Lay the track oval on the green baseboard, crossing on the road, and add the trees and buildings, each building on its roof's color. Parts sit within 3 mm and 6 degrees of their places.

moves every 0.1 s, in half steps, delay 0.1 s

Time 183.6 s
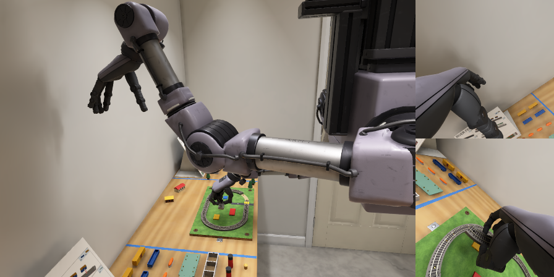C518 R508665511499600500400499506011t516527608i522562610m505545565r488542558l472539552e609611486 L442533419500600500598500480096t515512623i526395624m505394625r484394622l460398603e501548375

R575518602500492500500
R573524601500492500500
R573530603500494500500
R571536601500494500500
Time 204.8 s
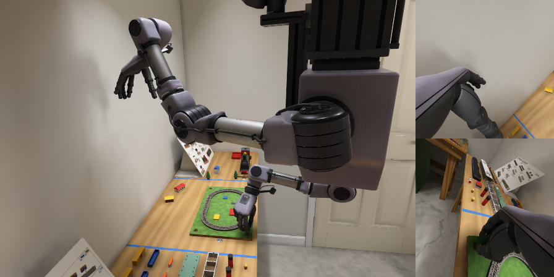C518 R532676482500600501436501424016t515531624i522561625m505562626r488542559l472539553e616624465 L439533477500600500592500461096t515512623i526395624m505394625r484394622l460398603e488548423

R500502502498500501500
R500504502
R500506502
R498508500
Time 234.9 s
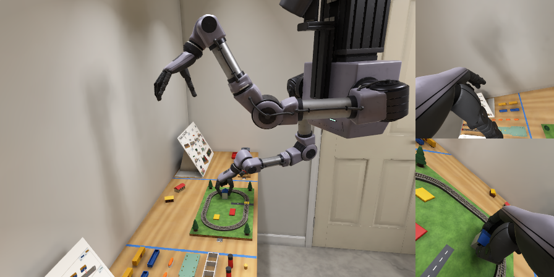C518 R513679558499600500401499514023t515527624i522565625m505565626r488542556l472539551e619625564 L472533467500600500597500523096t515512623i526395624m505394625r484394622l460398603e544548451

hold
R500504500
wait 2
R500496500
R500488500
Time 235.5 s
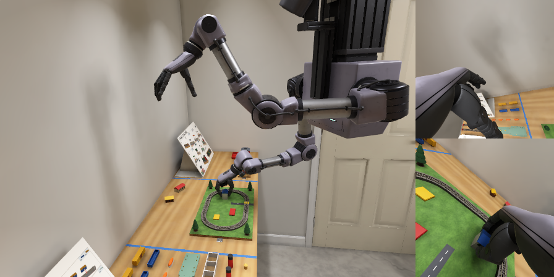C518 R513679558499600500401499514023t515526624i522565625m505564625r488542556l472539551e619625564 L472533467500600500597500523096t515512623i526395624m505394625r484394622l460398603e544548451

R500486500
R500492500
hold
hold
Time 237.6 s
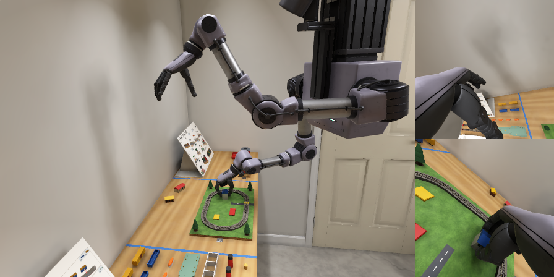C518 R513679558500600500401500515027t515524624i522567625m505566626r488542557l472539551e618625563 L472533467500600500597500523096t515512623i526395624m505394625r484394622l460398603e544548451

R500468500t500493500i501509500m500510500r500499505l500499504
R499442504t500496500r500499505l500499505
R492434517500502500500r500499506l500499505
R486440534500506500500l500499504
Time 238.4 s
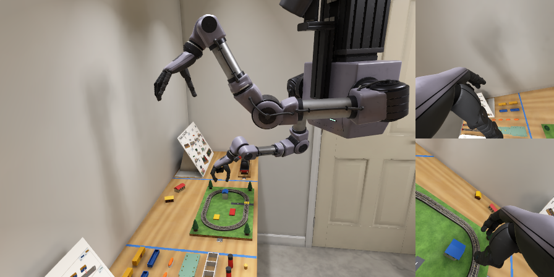C518 R508663571500600500403500523045t514517624i523576625m505577626r489540566l473537559e613620583 L472533467500600500597500523096t515512623i526395624m505394625r484394622l460398603e544548451

R461504606500518500500
R463508604500520500500
R464514602500520500500
R464518601502518500500
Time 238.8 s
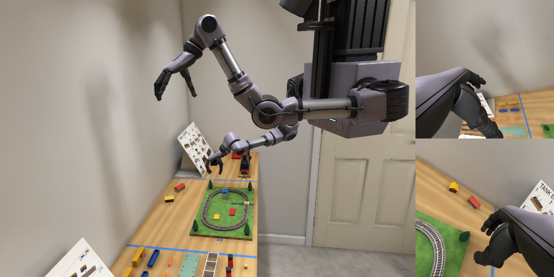C518 R500663594500600500407500537045t514517624i523576625m505577626r489540566l473537560e604609601 L472533467500600500597500523096t515512623i526395624m505394625r484394622l460398603e544548451

R469520589502516500500
R477522573502514500500
R484522550502510500500
R489520528
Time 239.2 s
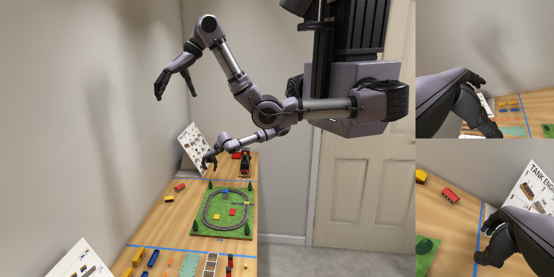C518 R493667613501600500412500548045t514517624i523576625m505577626r489540566l473537560e596604606 L472533467500600500597500523096t515512623i526395624m505394625r484394622l460398603e544548451

R495512511500502500500
hold
hold
hold
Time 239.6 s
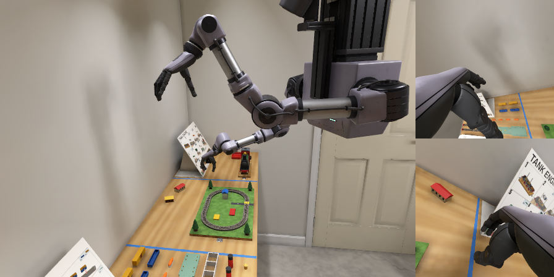C518 R492670617501600500413501550045t514517624i523576625m505577626r489540566l473537560e594605605 L472533467500600500597500523096t515512623i526395624m505394625r484394622l460398603e544548451

B501501500
B506504500
B516511500
B527518500
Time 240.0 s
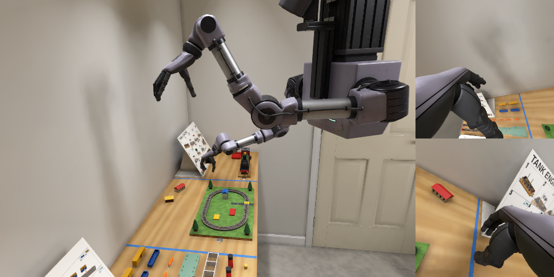C518 R491670616501600500413500550045t514517624i523576625m505577626r489540566l473537560e594605604 L471533465500600500597500523096t515512623i526395624m505394625r484394622l460398603e543548451

B537525500
B545530500
B550533500
B552535500
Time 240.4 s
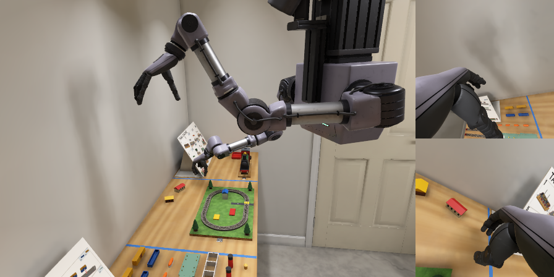C518 R477670601500600500413500550045t514517624i523576625m505577626r489540566l473537560e582605591 L458533450500600500597500523096t515512623i526395624m505394625r484394622l460398603e531548438

B551534500
B548532500
B542528500
B533522500
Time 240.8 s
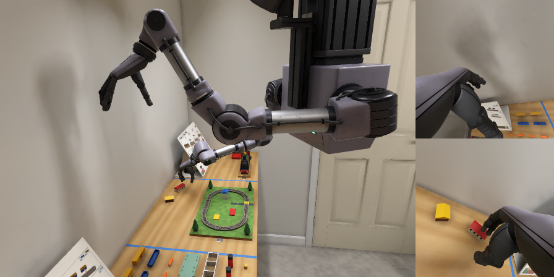C518 R459670582500600500413500550045t514517624i523576625m505577626r489540566l473537560e564605571 L440533431500600500597500523096t515512623i526395624m505394625r484394622l460398603e513548418

B522515500
B511508500
hold
hold
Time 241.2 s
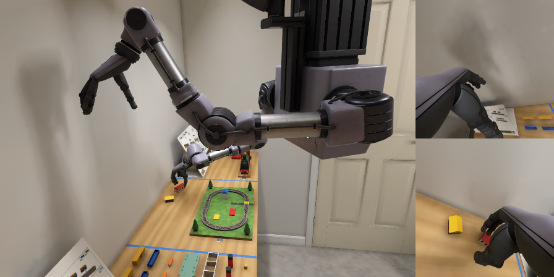C518 R453670574501600500413500550045t514517624i523576625m505577626r489540566l473537560e555605562 L433533423500600500597500523096t515512623i526395624m505394625r484394622l460398603e505548408

hold
hold
hold
R495506523500504500500
R487514546500508500500
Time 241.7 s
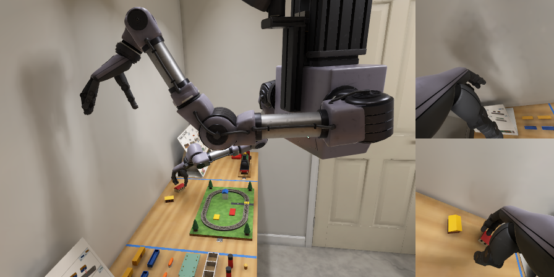C518 R453670574501600500413500550045t514517624i523576625m505577626r489540566l473537560e555605562 L433533424500600500597500523096t515512623i526395624m505394625r484394622l460398603e505548409

R482518559500510500500
R484522560500512500500
R489518547500510500500
R493514529
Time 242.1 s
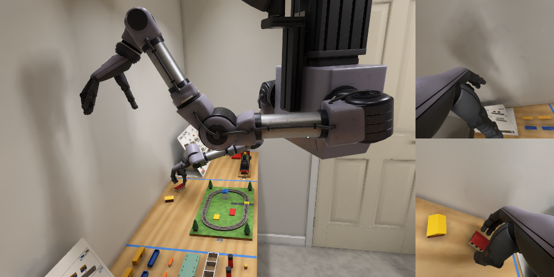C518 R450673586501600500417501556045t514517624i523576625m505577626r489540566l473537560e549605561 L433533424500600500597500523096t515512623i526395624m505394625r484394622l460398603e505548409

R497508514502502500500
hold
hold
R500524502
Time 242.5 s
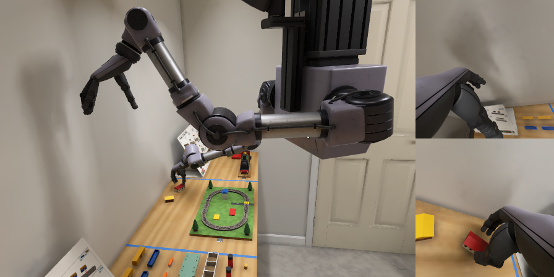C518 R449675590501600500419501558045t514517624i523576625m505577626r489540566l473537560e547606559 L433533424500600500597500523096t515512623i526395624m505394625r484394622l460398603e505548409

R498546501500502502500
R498544500
R500528500
R500512502
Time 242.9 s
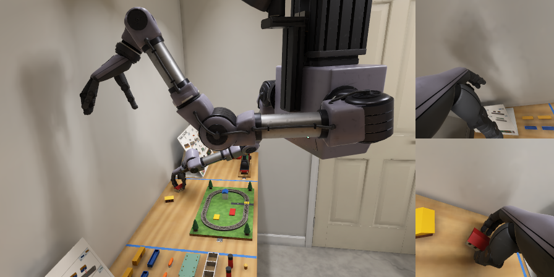C518 R449682590500600500419500559045t514517624i523576625m505577626r489540566l473537560e544609555 L433533424500600500597500523096t515512623i526395624m505394625r484394622l460398603e505548409

R500504500
hold
hold
R500502500t501502500i500498500m500498500
Rt501505500i500495500m500494500
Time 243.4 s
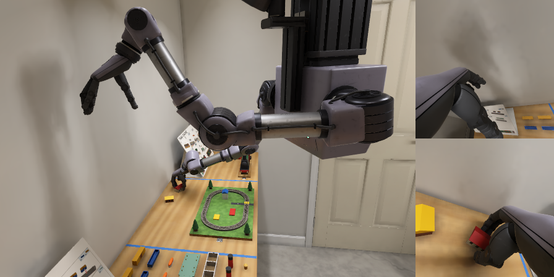C518 R448684590500600500419500559045t514517624i523576625m505577626r489540566l473537560e543609554 L433533424500600500597500523096t515512623i526395624m505394625r484394622l460398603e505548409

R500502500t500509500i499492500m500491500
Rt500506500i500495500m500494500
Rt500504500i500495500m500495500
Rt500501500i500499500m500498499
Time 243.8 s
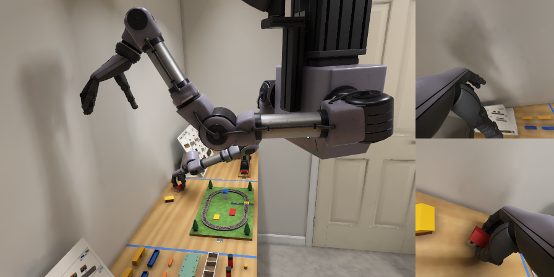C518 R448684590500600500419500559031t515524624i522569625m505569626r489540566l473537560e543609553 L433533424500600500597500523096t515512623i526395624m505394625r484394622l460398603e505548409

Rt501507498i500497499m500496498r500500499l500501499
Rt501513497i500495499m500494498r500500497l500500497
Rt501514497i500494499m500493498
R500498500i499493499m500492498r500500497l500500498
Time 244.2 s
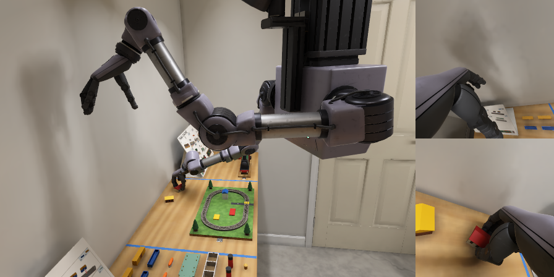C518 R448684590500600500419500559028t515525624i522568625m505568625r489540564l473538558e543609553 L433533424500600500597500523096t515512623i526395624m505394625r484394622l460398603e505548409

R500486498t501514497r500500497l500500498
R503474497500498500500l500500498
R518470484500496500500r500500497l500500498
R539470466500494500500
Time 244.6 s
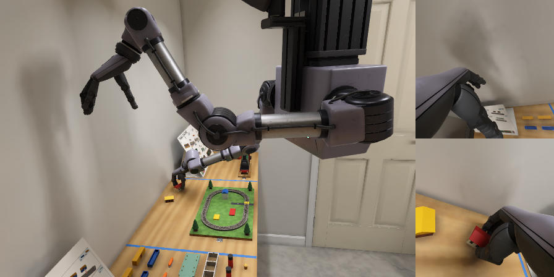C518 R449682590500600500419500558027t515525624i522568626m505567626r489540561l473537555e545609555 L433533424500600500597500523096t515512623i526395624m505394625r484394622l460398603e505548409

R560478446500490500500r500501497l500501498
R571482434500486500500
R576490429498486500500
R578492430498486500500r500501499l500501498
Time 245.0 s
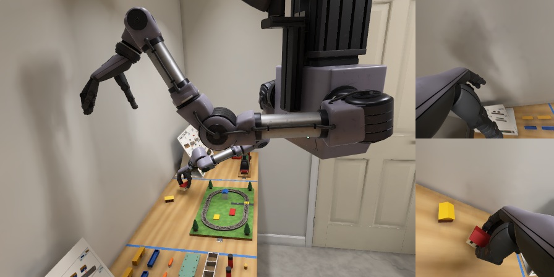C518 R460676579499600501415499553027t515525624i522568626m505567626r488541557l473538553e561604563 L433533424500600500597500523096t515512623i526395624m505394625r484394622l460398603e505548409

R578494428499486498500
R581496426499486498500
R576498427498486500500
R578498428498486500500
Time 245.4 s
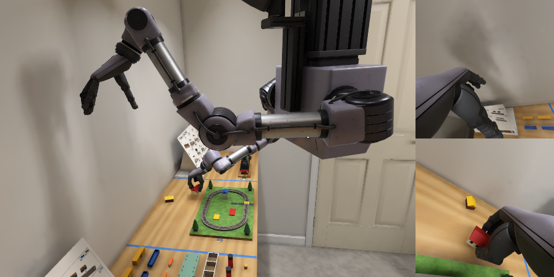C518 R477675563500600501410500544027t515525624i522568626m505567626r488542556l472539551e576600567 L433533424500600500597500523096t515512623i526395624m505394625r484394622l460398603e505548409

R578500428498486500500
R578502428500484500500
R578504430498486500500
R578504428498486500500
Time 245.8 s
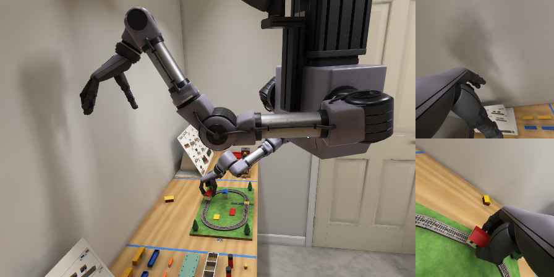C518 R494674548499600501406499534027t515525624i522568626m505567626r488542556l472539551e592600561 L433533424500600500597500523096t515512623i526395624m505394625r484394622l460398603e505548409

R576506427498486500500
R574508431499486498500
R565510439500488498500
R557512448500490500500
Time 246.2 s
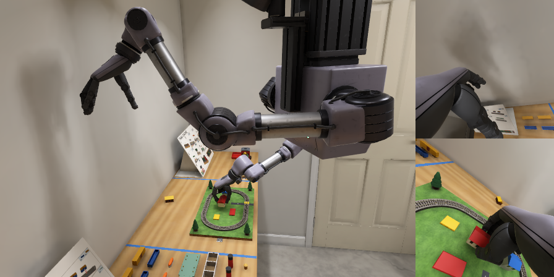C518 R510675532500600500403500524027t515525624i522568626m505567626r488542556l472539551e610602545 L433533424500600500597500523096t515512623i526395624m505394625r484394622l460398603e505548409

R539516464498492500500
R523516479
R508510492
R503502497
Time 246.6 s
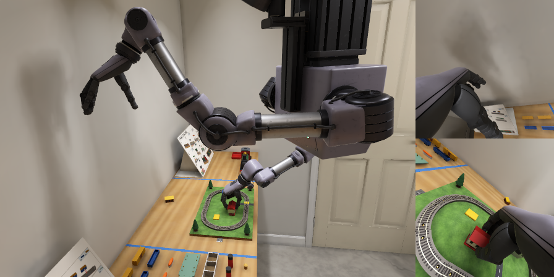C518 R519678524500600501402500518027t515525624i522568626m505567626r488542556l472539551e619602531 L433533424500600500597500523096t515512623i526395624m505394625r484394622l460398603e505548409

hold
R500500500
hold
hold
R500504502498496501500
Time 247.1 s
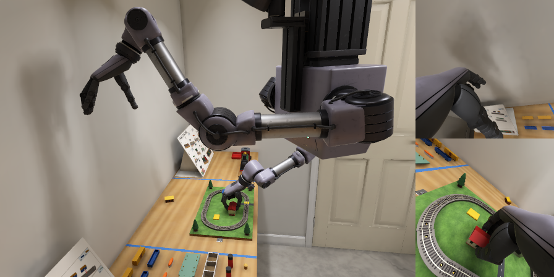C518 R520679523500600500402500519027t515525624i522568626m505567626r488542556l472539551e619602531 L433533424500600500597500523096t515512623i526395624m505394625r484394622l460398603e505548409

R500510502498492501500
R500510502
R500510500
R500508500
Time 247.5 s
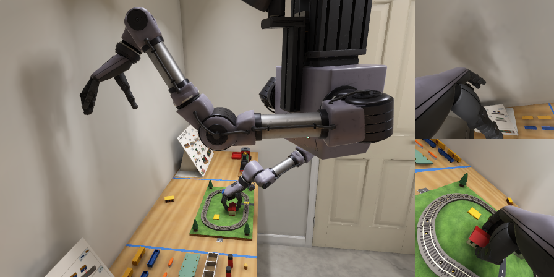C518 R520680524500600499401500515027t515525624i522568626m505567626r488542556l472539551e619602532 L433533424500600500597500523096t515512623i526395624m505394625r484394622l460398603e505548409

R500506500
R500504500
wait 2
Rt500507499i500496499m500496499
R500500500t500501500i500500501m500499500
Rt500499500i500501500m500501500
hold
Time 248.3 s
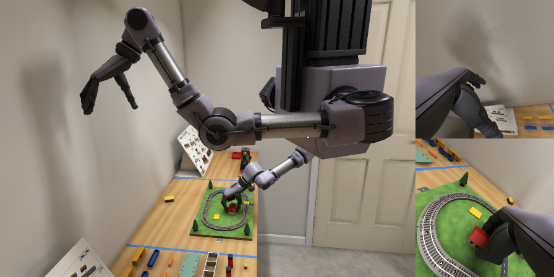C518 R520681524500600499401500515029t515524625i522568626m505568626r488542556l472539551e618602532 L433533424500600500597500523096t515512623i526395624m505394625r484394622l460398603e505548409

Ri500501500m500501500
Rt500499500i500502500m500501500
Rt500495500i500505500m500505500
R500494500t500492500i501507500m500508500r500499505l500499504
R500470500t500495500r500498506
R498442501m500503500r500498506l500499505
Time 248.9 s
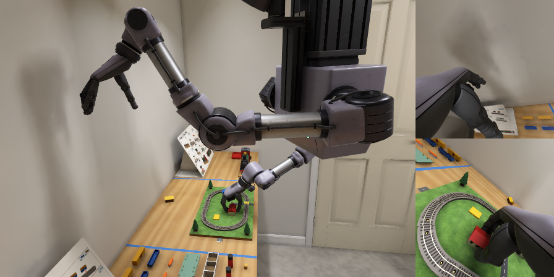C518 R520681524500600499401500515040t515519625i523574626m505574626r488542558l473539552e619602532 L433533424500600500597500523096t515512623i526395624m505394625r484394622l460398603e505548409

R484432509500506500500r500499505l500499505
R463434516500516500500i500500499m500500499
R434450530500530500500
R407464540500540500500t500501500
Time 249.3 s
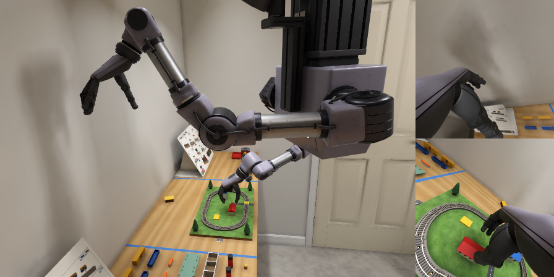C518 R516668525500600499402500520045t515517624i523576626m505577626r489540565l473537559e618599539 L433533424500600500597500523096t515512623i526395624m505394625r484394622l460398603e505548409

R393480547502546500500r500500501
R392492549502548500500
R392502549502548500500
R390508548502548499500
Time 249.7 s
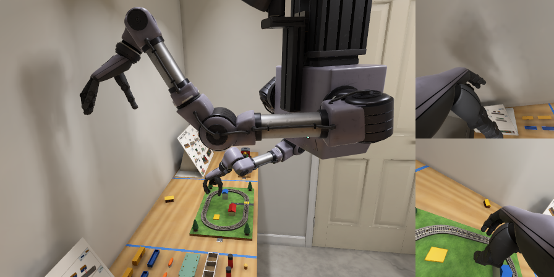C518 R495663535499600499414500550044t515517624i523576625m505577625r489540566l473537559e596610545 L433533424500600500597500523096t515512623i526395624m505394625r484394622l460398603e505548409

R390514548502548499500
R393514547502546500500
R393520547502546500500
R395524547502546500500
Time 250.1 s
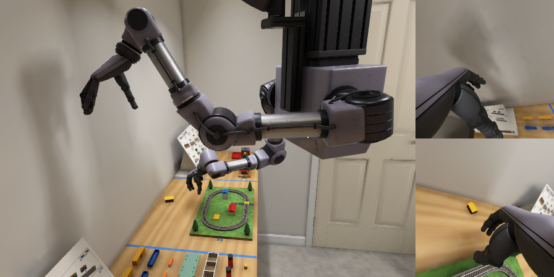C518 R472665546499600499436500577044t515517624i523576625m505577625r489540566l473537559e570619541 L433533424500600500597500523096t515512623i526395624m505394625r484394622l460398603e505548409

R395528547500546500500
R397528546500546500500
R409530538502540500500
R425532532502534500500
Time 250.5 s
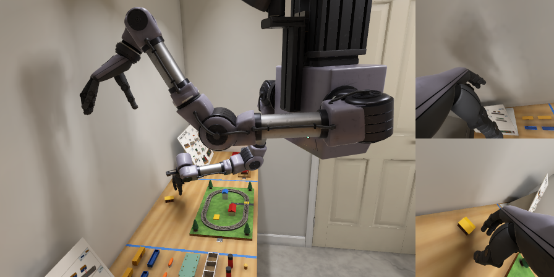C518 R450670556500600499466501594044t515517624i523576625m505577625r489540566l473537559e541620532 L433533424500600500597500523096t515512623i526395624m505394625r484394622l460398603e505548409

R450530521502522500500
R469524511502512500500
R489516504
R496508499500502500500
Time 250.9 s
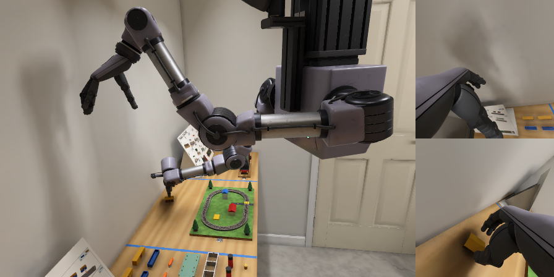C518 R438676561500600500484500599044t515517624i523576625m505577625r489540566l473537559e523615525 L433533424500600500597500523096t515512623i526395624m505394625r484394622l460398603e505548409

hold
hold
R500520498500498500500
R501540496
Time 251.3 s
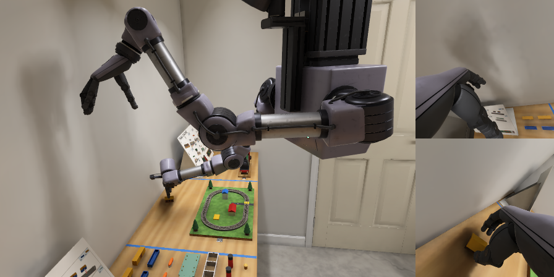C518 R437677561500600500485500599044t515517624i523576625m505577625r489540566l473537559e522614524 L433533424500600500597500523096t515512623i526395624m505394625r484394622l460398603e505548409

R501538496500498500500
R499524498
R500512502
hold
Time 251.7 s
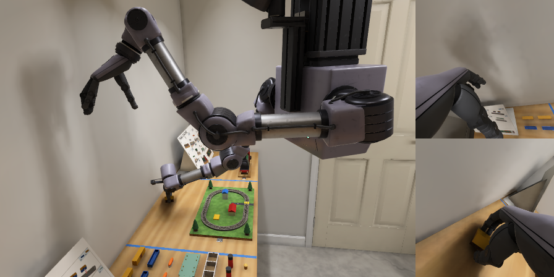C518 R437684561500600500483500599044t515517624i523576625m505577625r489540566l473537559e520614522 L433533424500600500597500523096t515512623i526395624m505394625r484394622l460398603e505548409

hold
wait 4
R500500502
hold
hold
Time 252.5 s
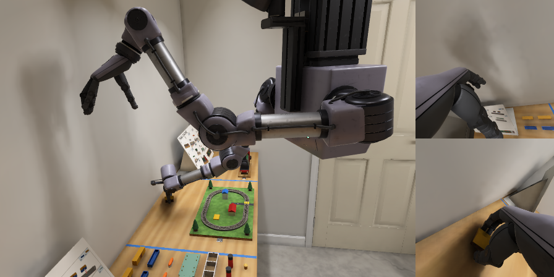C518 R437685561500600500483500599044t515517624i523576625m505577625r489540566l473537559e520614522 L433533424500600500597500523096t515512623i526395624m505394625r484394622l460398603e505548409

hold
Rt500504500i500497500m500497500
R500502500t500507500i499494500m500494500
Rt500510500i499491500m500491500
Rt500504500i500496500m500496500
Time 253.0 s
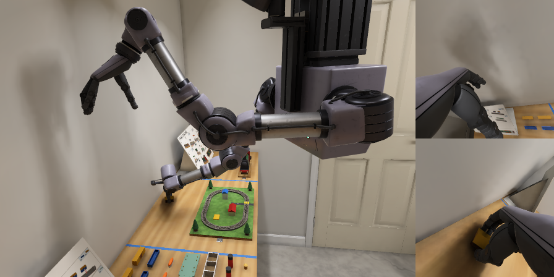C518 R437685561500600500483500599035t515522625i523572625m505572625r489540566l473537559e519613522 L433533424500600500597500523096t515512623i526395624m505394625r484394622l460398603e505548409

Rt500504500i500496500m500496500
Rt500503499i500499500m500499500
Rt501509498i500497499m500497499r500501498l500500499
Rt501514496i500494499m500495498r500500497l500500497
Rm500494498r500500497
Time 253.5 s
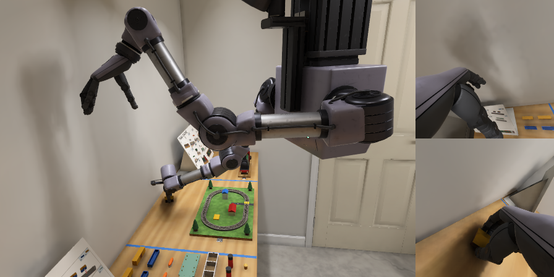C518 R437685561500600500483500599029t515525624i522569625m505569625r489540566l473537559e519613522 L433533424500600500597500523096t515512623i526395624m505394625r484394622l460398603e505548409

R500498500t501514497i499492499m500493498r500500497l500500498
R500486500t501513497i499492498r500500497l500500498
R503474497500498500500r500500497l500500498
R522468485500488500500r500500497l500500498
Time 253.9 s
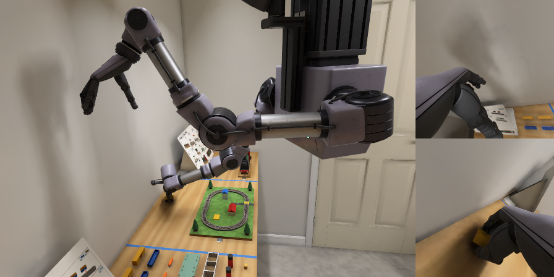C518 R437684561500600500483500599027t515526624i522569626m505569625r489540562l473537556e520614522 L433533424500600500597500523096t515512623i526395624m505394625r484394622l460398603e505548409

R547468468500474500500
R571476449500462500500r500501497l500501498
R584482437500454500500
R592490433500450498500
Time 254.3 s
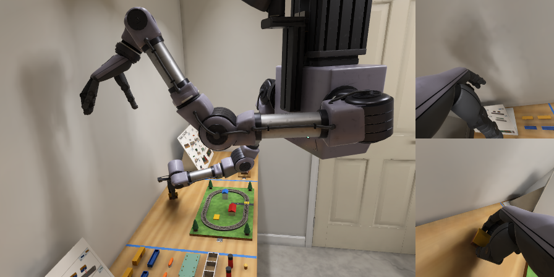C518 R446677555499600500467499594027t515526624i522569625m505569625r488541558l473538553e537620527 L433533424500600500597500523096t515512623i526395624m505394625r484394622l460398603e505548409

R593492433499448498500r500501499l500501499
R589496434498450500500
R594498431498450500500
R592502433498450500500r500501499l500501499
